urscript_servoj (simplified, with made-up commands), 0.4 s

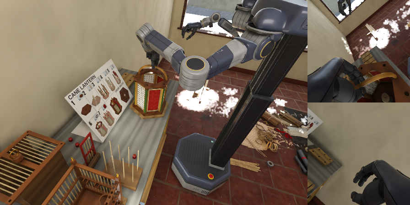R joints -63 -54 96 121 77 -55 -18, 418 -351 337, 35 6 -93, 91 20 36, 19, tips 15 30 124, 24 64 126, 7 64 125, -10 40 66, -22 39 59. L joints 43 78 -80 78 108 -77 -59, 516 142 304, -2 -2 -100, 1 100 -2, 6, tips 15 -35 124, 24 -57 125, 7 -56 125, -10 -43 56, -22 -41 51. Torso joints 722. Base. Camera 307 938 735, 17 -74 -65, -95 -30 9
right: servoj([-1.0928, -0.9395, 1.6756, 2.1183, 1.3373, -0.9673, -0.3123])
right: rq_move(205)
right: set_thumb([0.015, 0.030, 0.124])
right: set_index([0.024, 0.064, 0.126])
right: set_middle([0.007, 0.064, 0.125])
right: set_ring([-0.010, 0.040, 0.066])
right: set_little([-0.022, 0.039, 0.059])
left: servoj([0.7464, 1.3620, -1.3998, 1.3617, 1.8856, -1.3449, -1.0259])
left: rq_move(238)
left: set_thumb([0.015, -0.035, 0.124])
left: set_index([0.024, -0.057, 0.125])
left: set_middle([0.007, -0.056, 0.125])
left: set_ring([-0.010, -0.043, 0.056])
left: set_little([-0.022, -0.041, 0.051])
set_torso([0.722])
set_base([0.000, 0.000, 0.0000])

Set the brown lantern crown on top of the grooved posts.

right: servoj([-1.0919, -0.9392, 1.6754, 2.1185, 1.3385, -0.9673, -0.3137])
right: rq_move(204)
right: set_index([0.024, 0.064, 0.125])
right: set_ring([-0.010, 0.040, 0.065])
right: set_little([-0.021, 0.039, 0.059])
left: servoj([0.7466, 1.3345, -1.4111, 1.3551, 1.8653, -1.3316, -1.0426])
left: rq_move(255)
left: set_thumb([0.017, -0.047, 0.120])
left: set_index([0.022, -0.050, 0.123])
left: set_middle([0.006, -0.051, 0.123])
left: set_ring([-0.011, -0.043, 0.056])
left: set_little([-0.021, -0.041, 0.051])
set_base([0.000, 0.000, 0.0005])
